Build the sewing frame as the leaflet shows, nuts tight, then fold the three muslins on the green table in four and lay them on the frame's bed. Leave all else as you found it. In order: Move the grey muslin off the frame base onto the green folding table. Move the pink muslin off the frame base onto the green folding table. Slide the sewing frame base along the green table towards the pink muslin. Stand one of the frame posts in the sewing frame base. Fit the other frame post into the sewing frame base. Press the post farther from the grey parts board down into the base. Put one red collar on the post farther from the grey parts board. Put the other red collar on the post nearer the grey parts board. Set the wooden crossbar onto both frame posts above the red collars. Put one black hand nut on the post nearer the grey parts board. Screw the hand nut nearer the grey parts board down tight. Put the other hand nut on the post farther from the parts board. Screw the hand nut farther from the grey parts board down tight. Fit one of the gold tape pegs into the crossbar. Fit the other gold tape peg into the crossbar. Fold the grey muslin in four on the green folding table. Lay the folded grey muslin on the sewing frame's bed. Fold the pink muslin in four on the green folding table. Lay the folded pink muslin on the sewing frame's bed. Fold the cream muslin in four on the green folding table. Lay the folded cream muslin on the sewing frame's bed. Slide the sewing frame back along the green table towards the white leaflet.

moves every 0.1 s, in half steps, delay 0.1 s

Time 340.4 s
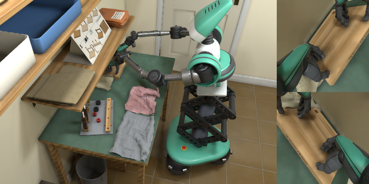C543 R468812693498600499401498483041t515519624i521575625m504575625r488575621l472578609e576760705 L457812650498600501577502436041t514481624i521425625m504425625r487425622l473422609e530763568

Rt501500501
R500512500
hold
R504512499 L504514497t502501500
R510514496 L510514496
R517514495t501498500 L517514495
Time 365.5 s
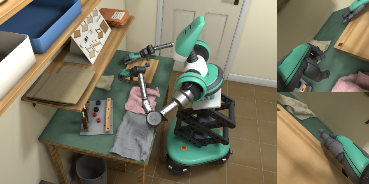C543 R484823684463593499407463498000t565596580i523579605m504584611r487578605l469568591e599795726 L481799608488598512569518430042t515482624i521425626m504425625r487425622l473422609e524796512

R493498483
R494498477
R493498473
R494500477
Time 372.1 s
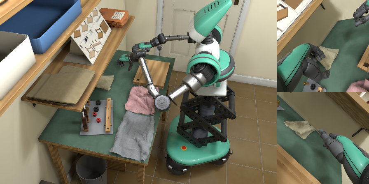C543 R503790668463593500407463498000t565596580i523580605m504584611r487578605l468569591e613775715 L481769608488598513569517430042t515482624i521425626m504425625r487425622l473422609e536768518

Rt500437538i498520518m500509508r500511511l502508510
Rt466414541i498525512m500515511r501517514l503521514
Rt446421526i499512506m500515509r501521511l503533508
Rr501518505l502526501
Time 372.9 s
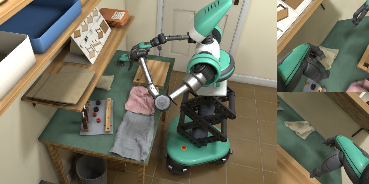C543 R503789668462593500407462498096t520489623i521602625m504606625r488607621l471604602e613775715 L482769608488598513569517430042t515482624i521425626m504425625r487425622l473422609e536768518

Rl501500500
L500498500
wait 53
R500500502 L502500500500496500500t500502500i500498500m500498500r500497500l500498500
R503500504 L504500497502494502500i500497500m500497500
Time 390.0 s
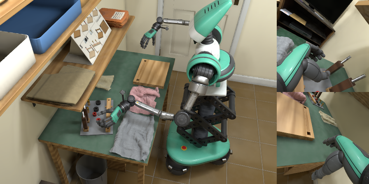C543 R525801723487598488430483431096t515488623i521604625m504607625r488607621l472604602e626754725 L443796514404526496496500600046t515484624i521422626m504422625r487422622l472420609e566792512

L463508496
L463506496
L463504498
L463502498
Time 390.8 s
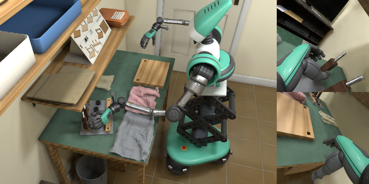C543 R525801723488598488430483431096t515488623i521604625m504607625r488607621l472604602e626754725 L428798512404526496496500600046t515484624i521422626m504422625r487422622l472420609e554789520

L469500499
L478500499
hold
L498498498
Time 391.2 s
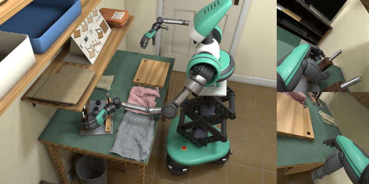C543 R525801723488598488430483431096t515488623i521604625m504607625r488607621l472604602e626754725 L421799512404526496496500600046t515484624i521422626m504422625r487422622l472420609e549787523

hold
L500498500500498500500
L500498500
hold
hold
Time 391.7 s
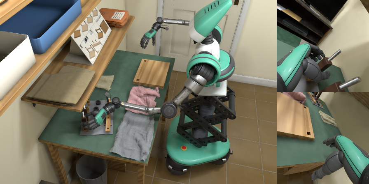C543 R525801723488598488430483431096t515488623i521604625m504607625r488607621l472604602e626754725 L421798512404526495495500600046t515484624i521422626m504422625r487422622l472420609e548786524

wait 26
Lt500497500i500503500m500503500r500503500l500504500
Lt500495500i500505500m500505500r500505500l500506500
Lt500495500i500505500m500505500r500505500
Lt500496500i500506500m500505500r500505500l500506500
Lt500496500i500506500m500505500r500505500l500505500
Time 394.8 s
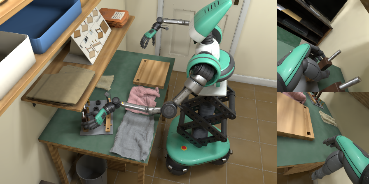C543 R525801723488598488430483431096t515488623i521604625m504607625r488607621l472604602e626754725 L421798512404526495495500600038t515480624i521426626m504426625r487426622l472425609e548786524

Li500506500m500505500r500505500l500505500
Lt500497500i500506500m500505500r500505500l500505500
Lt500496500i500506500m500505500r500505500l500505500
Lt500496500i500506500m500505500r500505500l500505500
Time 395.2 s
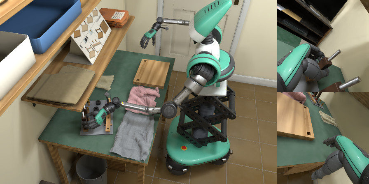C543 R525801723488598488430483431096t515488623i521604625m504607625r488607621l472604602e626754725 L421798512404526495495500600028t515476624i521433626m504432625r487432622l472431609e548786524

Lt500496500i500506500m500505500r500505500l500505500
Lt500501500i500501500m500505500r500505500l500505500
Lm500505500r500505500l500505500
Lt500497500i499504499m500501500r500507500l500505500
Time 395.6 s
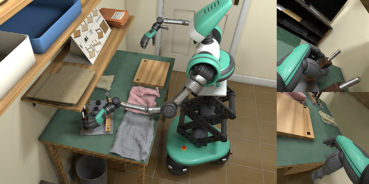C543 R525801723488598488430483431096t515488623i521604625m504607625r488607621l472604602e626754725 L421798512404526495495500600022t515475625i521438626m504438626r487438622l472438609e548786524

Lt501482496i499510497m500502499r500505500
Lt503469490i499516494m500504497r500503499
Lt504462484i499519492m501508495r501506498
Lt503464485r501507497
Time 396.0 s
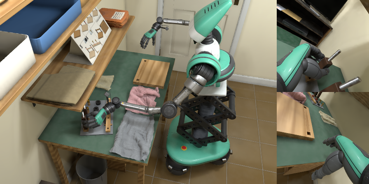C543 R525801723488598488430483431096t515488623i521604625m504607625r488607621l472604602e626754725 L421798512404526495495500600019t515474625i521440626m504439625r487441623l472442609e548786524

Lt503464485i499522491m501510496r501507497l501502500
hold
Lt503465485
hold
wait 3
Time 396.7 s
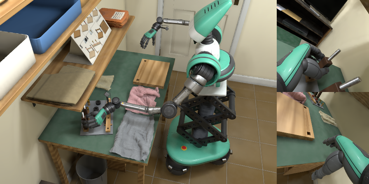C543 R525801723488598488430483431096t515488623i521604625m504607625r488607621l472604602e626754725 L421798512404526495495500600018t516472624i521440626m505440625r487441622l473445609e548786524

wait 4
L500494500e499494492
L500488500m500509496
L500482500
L502482500
L502478500
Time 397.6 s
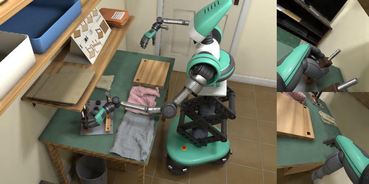C543 R525801723488598488430483431096t515488623i521604625m504607625r488607621l472604602e626754725 L421797512404526495495500600018t516472624i521440626m505440625r487441622l473445609e548785523

L500478502
L500478502
L500478500
L502482498
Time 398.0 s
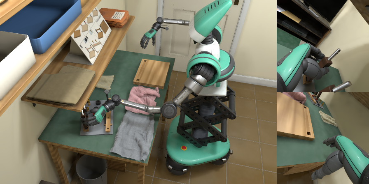C543 R525801723488598488430483431096t515488623i521604625m504607625r488607621l472604602e626754725 L421792512404526495495500600018t516472624i521439626m504440625r487441622l473445609e548785522

L502486498
L502492500t501465485m500508497
L500496500
L500498500
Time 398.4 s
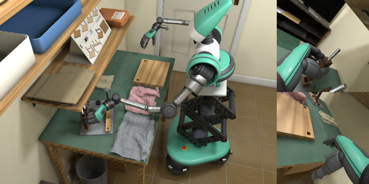C543 R525801723488598488430483431096t515488623i521604625m504607625r488607621l472604602e626754725 L421790512404526495495500600018t516472624i521439626m504440625r487441622l473445609e548785522

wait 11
Lt500465485r501507497
hold
hold
hold
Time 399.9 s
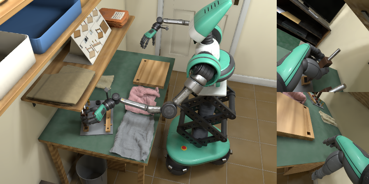C543 R525801723488598488430483431096t515488623i521604625m504607625r488607621l472604602e626754725 L421789512404526495495500600018t516472624i521439626m504440625r487441622l473445609e548785522

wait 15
L510498498
L520496499500502500500
L530494499500504500500t499465486m500507498
L538492498500504500500
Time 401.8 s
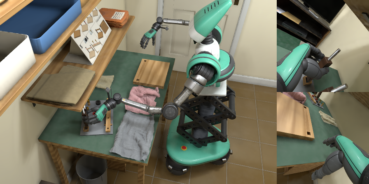C543 R525801723488598488430483431096t515488623i521604625m504607625r488607621l472604602e626754725 L423789512404526496496500600018t516472624i521439626m504440625r487441622l473445609e549786520

L548492498500504500500
L557492499500506500500e548510458
L563490502500506500500e554508455
L568488506500506500500e556506457
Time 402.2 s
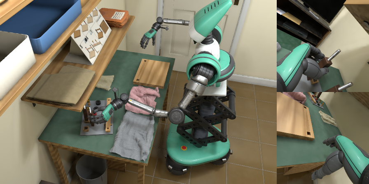C543 R525801723488598488430483431096t515488623i521604625m504607625r488607621l472604602e626754725 L434788511404527499499500600018t515473624i521440626m504440626r487441622l473445609e558788514

L569488511500508500500e557504463
L565490516500510500500e557500465
L558492519500514500500e553496463
L551494526500520500500e551492464
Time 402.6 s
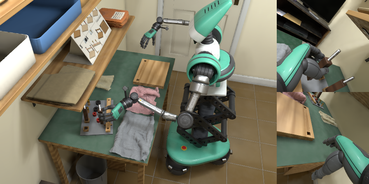C543 R525801723488598488430483431096t515488623i521604625m504607625r488607621l472604602e626753725 L448785514404527505505500600018t515473624i521440626m504440626r487441622l473445609e570789505

L546494533500524500500e551486464
L545492540500528500500e549482464
L548494545500528500500e547482466
L546496549500528500500e544482471
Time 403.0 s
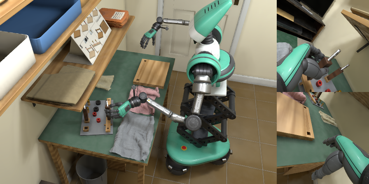C543 R525801723488598488430483431096t515488623i521604625m504607625r488607621l472604602e626753725 L457784521406527522523500597018t515473624i521440626m504440626r487441622l473445609e580786498

L545494556500528500500e539480476
L544494560500528500500e535480478
L544496562500528500500e531482481
L543496564500530500500e526484484
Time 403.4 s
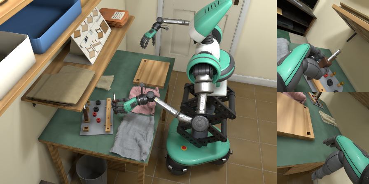C543 R525801723488598488430483431096t515488623i521604625m504607625r488607621l472604602e626753725 L467783534412527540541500591018t515473624i521440626m504440626r487441622l473445609e588783493

L541496568500530500500e520484485
L540496571500528500500e512486488
L538496573500528500500e507486491
L536498573500528500500e501488492
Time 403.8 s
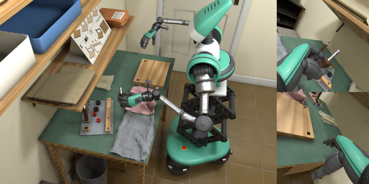C543 R525801723488598488430483431096t515488623i521604625m504607625r488607621l472604602e626754725 L475782548422526557559500581018t515473624i521440626m504440626r487441622l473445609e593780490

L534496574500528500500e494488491
L532500574500528500500e489490492
L528498575500528500500
L524498573500528500500
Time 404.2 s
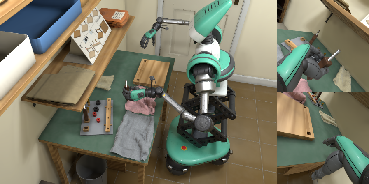C543 R525801723488598488430483431096t515488623i521604625m504607625r488607621l472604602e626754725 L483782565434526571573500568018t515473624i521440626m504440626r487441622l473445609e592778488

L521498572500526500500
L519500572500524500500e466498503
L519500572500522500500t501465485
L519500572500520500500
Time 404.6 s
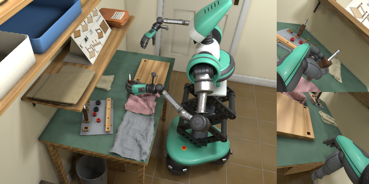C543 R525801723488598488430483431096t515488623i521604625m504607625r488607621l472604602e626754725 L487781581448526581584500554018t515473624i521440626m504440626r487441622l473445609e586778489

L520500574500520498500
L520500576500520500500e463516522
L520500576500520500500e464518526
L520502576500520500500e464522530
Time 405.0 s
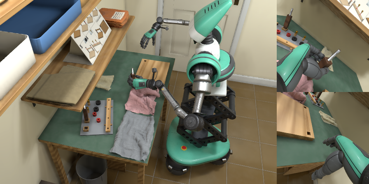C543 R525801723488598488430483431096t515488623i521604625m504607625r488607621l472604602e626753725 L492782597460526588591500541018t515473624i521440626m504440626r487441622l473445609e579781493

L520502576498520500500
L520502576498520500500
L520500578500520500500
L520502578500520500500e464516542
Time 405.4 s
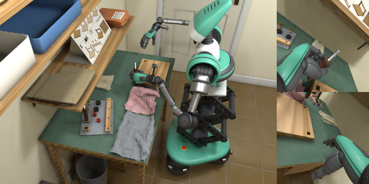C543 R525801723488598488430483431096t515488623i521604625m504607625r488607621l472604602e626754725 L496782613473527593596500528018t515473624i521440626m504440626r487441622l473445609e572787501

L521502580500520500500e462514544
L518502578500520500500e463512546
L518502578500520498500e463512548
L518502578500518500500e463510550
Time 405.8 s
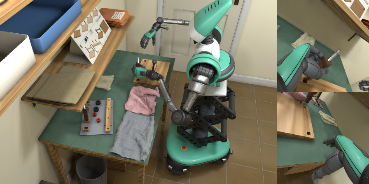C543 R525801723488598488430483431096t515488623i521604625m504607625r488607621l472604602e626753725 L501783630487526596599500514018t515473624i521440626m504440626r487441622l473445609e565790510

L519502580500518500500
L519504580500520500500
L518502578500520500500
L518504578500520500500
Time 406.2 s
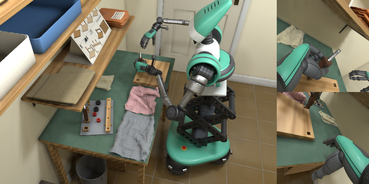C543 R525801723488598488430483431096t515488623i521604625m504607625r488607621l472604602e626754725 L506783647500526597600500500018t515473624i521440626m504440626r487441622l473445609e558792521

L518504578500518500500e464492554
L518506578498516500500
L518506576498514500500
L518510574500510498500
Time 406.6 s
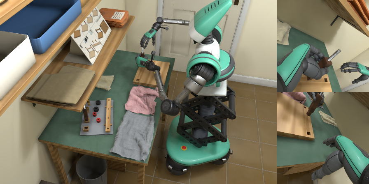C543 R525801723488598488430483431096t515488623i521604625m504607625r488607621l472604602e626753725 L510784664513527596599500487018t515473624i521440626m504440626r487441622l473445609e551791533

L517512568500508500500
L514514565500508500500
L513514557500508500500e491496546
L512512549500506500500e492494540
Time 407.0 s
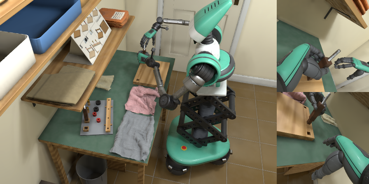C543 R525801723488598488430483431096t515488623i521604625m504607625r488607621l472604602e626753725 L514787678519526595598500480018t515473624i521440626m504440626r487441622l473445609e549792545

L509512541500504500500
L507508533500504500500
L506508525
L505506519500502500500
